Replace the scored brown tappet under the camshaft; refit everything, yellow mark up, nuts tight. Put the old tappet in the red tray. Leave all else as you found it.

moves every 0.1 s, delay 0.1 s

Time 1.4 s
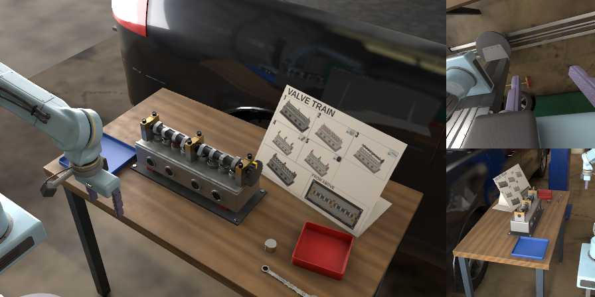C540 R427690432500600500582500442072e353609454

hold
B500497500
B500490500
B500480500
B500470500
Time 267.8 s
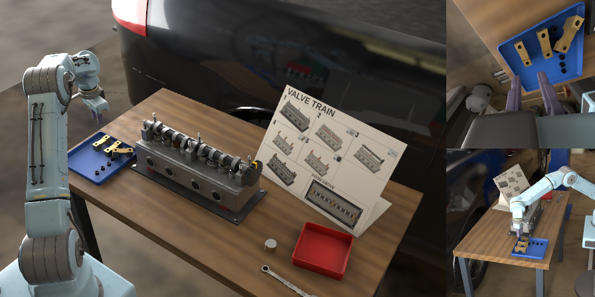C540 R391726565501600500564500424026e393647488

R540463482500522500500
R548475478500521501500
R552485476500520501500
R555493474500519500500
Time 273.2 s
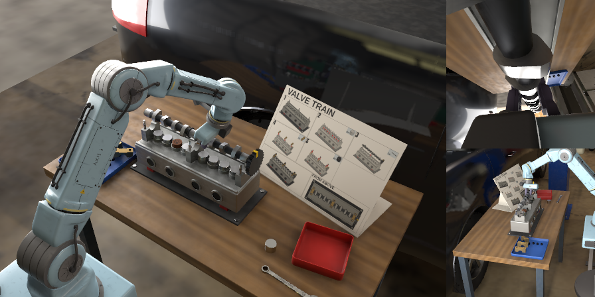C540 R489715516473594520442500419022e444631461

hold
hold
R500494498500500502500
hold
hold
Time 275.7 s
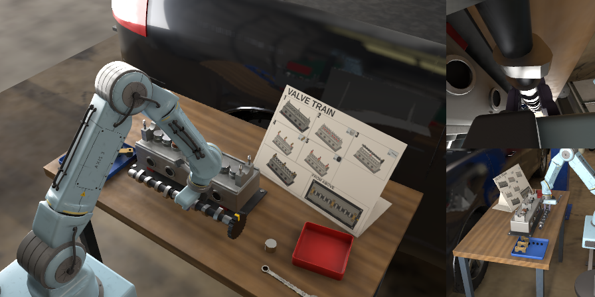C540 R476751483477596515442498419022e449632458

R500510499
R500505499
R500503500
R500500500
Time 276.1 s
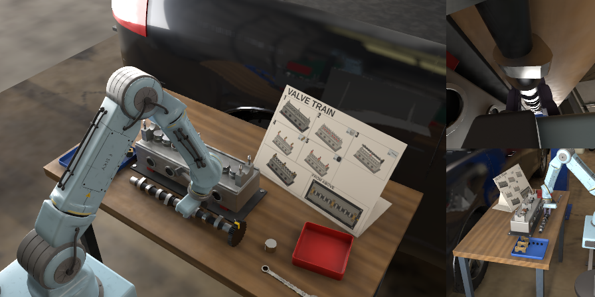C540 R476756483477596515442498419022e452635459

hold
hold
R499503500501500500522
hold
hold
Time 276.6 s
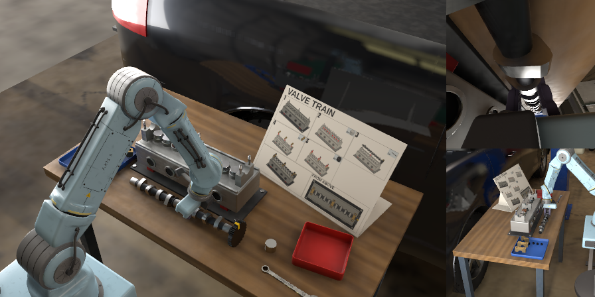C540 R476756483478596515441499419022e452635460

hold
hold
hold
R500500499497500497500
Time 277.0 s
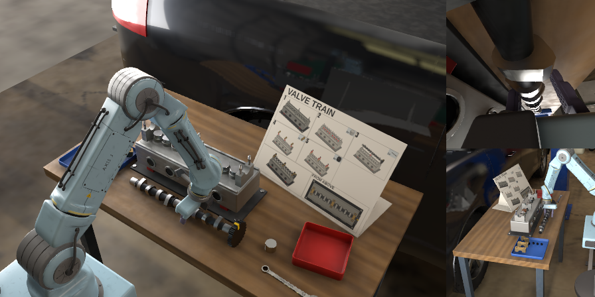C540 R476757483477596515441499419044e452635460

R501500498493500491500
R502500499491500486500
R504500501490500485500
R504494502492500488500
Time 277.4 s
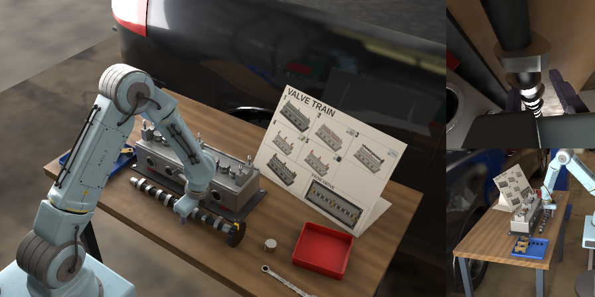C540 R477757482491600505441499419044e442635467

R501484502
R500476500
R500475500499500500500
R500469500
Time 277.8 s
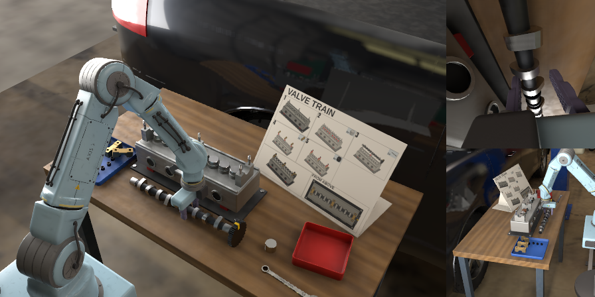C540 R478749483499600500441499419044e433631467

R500458500
R499448502
R498444507
R496445516
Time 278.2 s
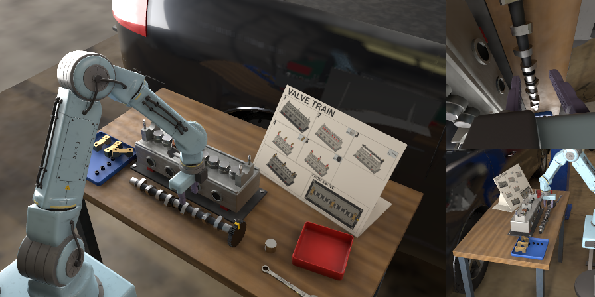C540 R477730484499600499442499419044e423621457

R494450528500499500500
R491461541
R488474552
R486487557501500499500
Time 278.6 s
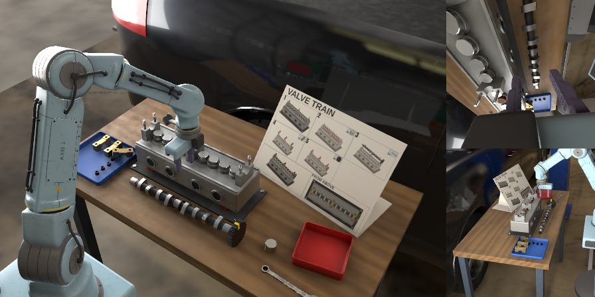C540 R474710497499600499442499419044e417620457

R485495560e491519532
R485502560
R486509560
R489519549
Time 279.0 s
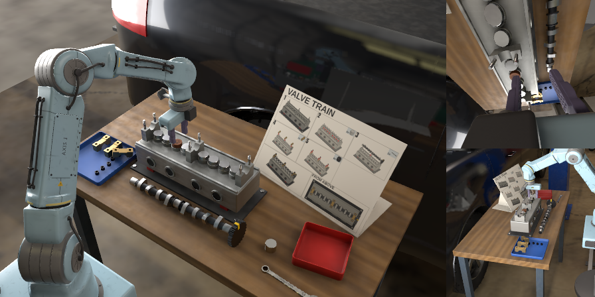C540 R468709523500600499442500419044e414630471

R493533532
R497538515
R499531505
R500520500
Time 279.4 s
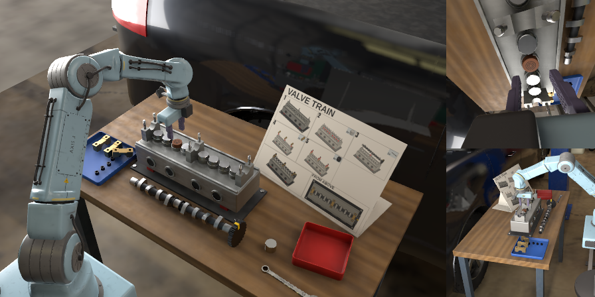C540 R466720535500600499442500419044e415637479

hold
hold
R500500500
hold
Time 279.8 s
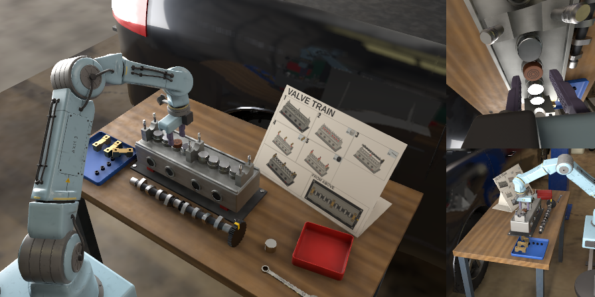C540 R466725535500600500442500419044e415639481

hold
hold
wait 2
R499506499
R499512499500499500500
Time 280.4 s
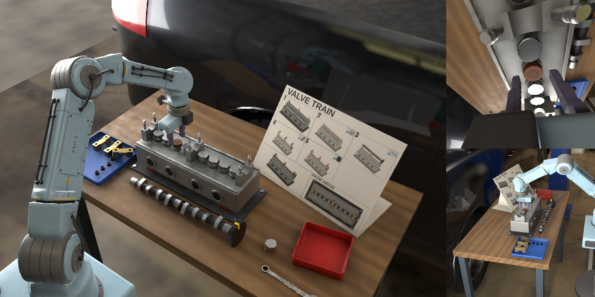C540 R466725535500600500442500419044e415639481

R498510498
R498503497
hold
hold
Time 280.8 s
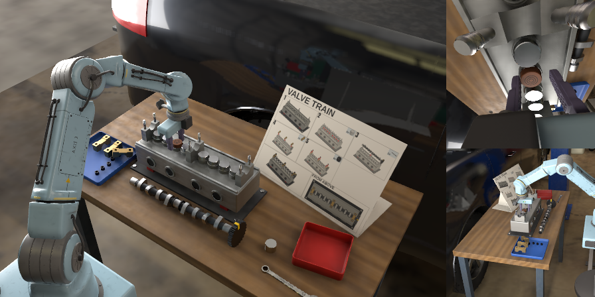C540 R465729534500600500443500418044e415639481

hold
hold
R500500500500500500460
R500500500500500500460
R500500500500500500460
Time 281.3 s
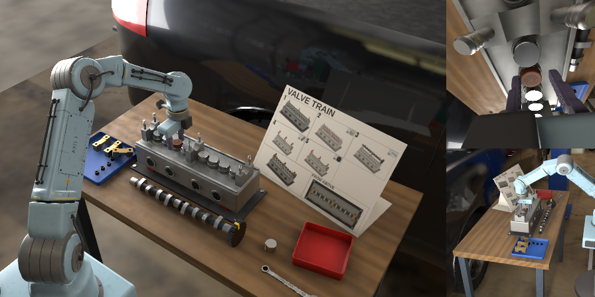C540 R465729534500600500443500418034e415639481

R500500500500500500466
hold
hold
R500499500
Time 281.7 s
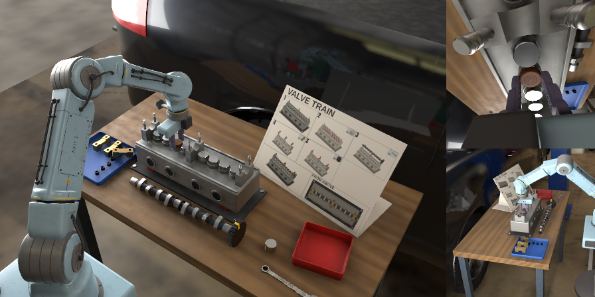C540 R465729534500600500443500418031e415639481

R500492500
R500485500
R500483500
R500485500
